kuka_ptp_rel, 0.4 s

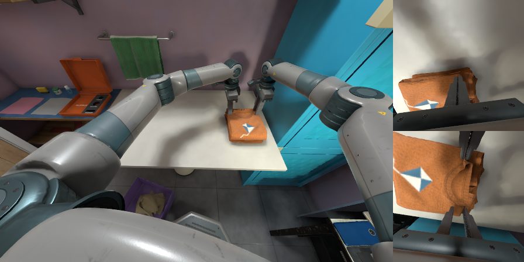R joints 88 10 -98 45 -90 83 -73, 805 -134 74, 3 -7 -100, 95 31 1, 29. L joints 80 11 -80 61 80 -84 -23, 752 16 70, 5 -15 -99, 95 31 0, 2. Torso joints 662. Base. Head 18 50. Camera 131 24 602, 61 20 -77, 31 -95 0

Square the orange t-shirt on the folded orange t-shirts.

R: PTP_REL {A1 -0.41, A2 -1.47, A3 0.06, A4 -3.33, A5 0.31, A6 0.45, A7 -1.92}
R: GRIP(34.0)
L: GRIP(0.0)
